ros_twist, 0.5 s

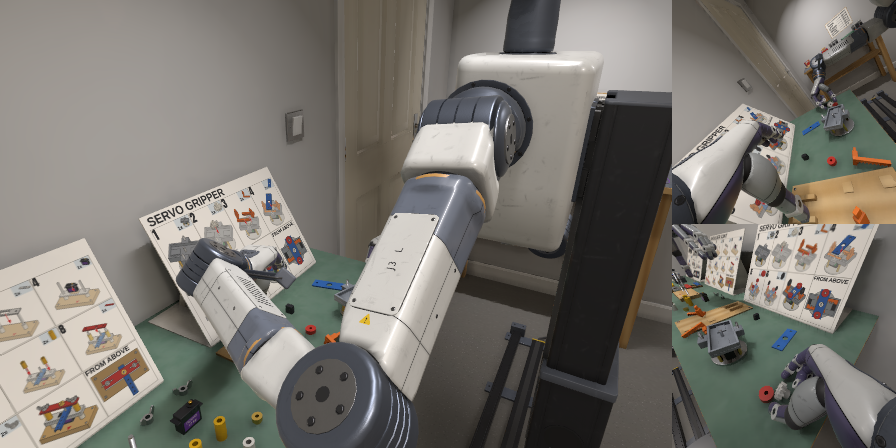R 351 -162 19, -26 56 -79, 90 43 1, 24, tips 15 20 125, 15 74 126, 7 43 74, -10 40 66, -22 39 59. L 402 220 160, 13 -38 -91, -29 87 -40, 96, tips 15 12 123, 21 -106 124, 4 -106 125, -13 -107 122, -28 -104 102. Base. Camera -71 757 596, 48 -78 -39, -86 -52 -1

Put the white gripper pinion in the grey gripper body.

right_twist: {linear: {x: 0.000, y: 0.000, z: -0.001}, angular: {x: 0.00, y: 0.00, z: 0.00}}
right_gripper: {position: 0.012}
right_thumb: {thumb_x: 0.000, thumb_y: 0.017, thumb_z: 0.001}
right_index: {index_x: 0.000, index_y: -0.018, index_z: 0.001}
right_middle: {middle_x: 0.000, middle_y: 0.000, middle_z: 0.000}
right_ring: {ring_x: 0.000, ring_y: 0.000, ring_z: 0.000}
right_little: {little_x: 0.000, little_y: 0.000, little_z: 0.000}
left_twist: {linear: {x: 0.000, y: 0.000, z: 0.000}, angular: {x: 0.00, y: 0.00, z: 0.00}}
left_gripper: {position: 0.096}
left_thumb: {thumb_x: 0.000, thumb_y: 0.000, thumb_z: 0.000}
left_index: {index_x: 0.000, index_y: 0.000, index_z: 0.000}
left_middle: {middle_x: 0.000, middle_y: 0.000, middle_z: 0.000}
left_ring: {ring_x: 0.000, ring_y: 0.000, ring_z: 0.000}
left_little: {little_x: 0.000, little_y: 0.000, little_z: 0.000}
cmd_vel: {linear: {x: 0.000, y: 0.000}, angular: {z: 0.000}}
